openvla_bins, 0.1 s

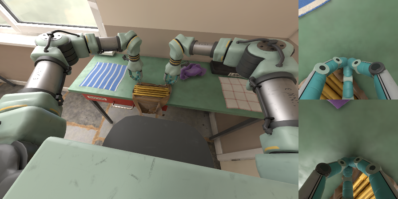R 134 -116 653, 0 53 85, -15 84 -52, 0, tips 0 -5 148, 5 3 148, -9 4 148. L -81 -144 669, 0 53 85, 17 -84 52, 0, tips 0 6 146, 6 -5 147, -7 -5 148. Base. Head 10 56. Camera 1243, 0 -56 -83

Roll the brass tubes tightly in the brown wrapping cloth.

128 128 128 128 128 128 88 128 128 128 128 128 128 128 128 128 128 128 128 128 128 128 0 128 128 128 128 128 128 128 128 128 128 128 128 128 128
